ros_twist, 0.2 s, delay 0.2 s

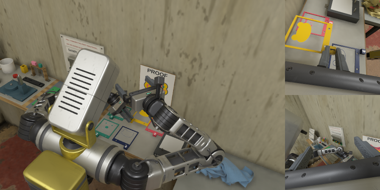R 276 -89 501, 56 83 -7, 83 -56 -3, 110. L 477 32 80, 1 -73 -68, -100 -1 0, 16. Camera -332 -408 1026, 69 32 -64, 45 -89 4

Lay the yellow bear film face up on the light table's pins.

right_twist: {linear: {x: 0.000, y: 0.000, z: 0.000}, angular: {x: 0.00, y: 0.00, z: 0.00}}
right_gripper: {position: 0.110}
left_twist: {linear: {x: -0.096, y: -0.221, z: 0.005}, angular: {x: 0.00, y: 0.00, z: 0.00}}
left_gripper: {position: 0.010}
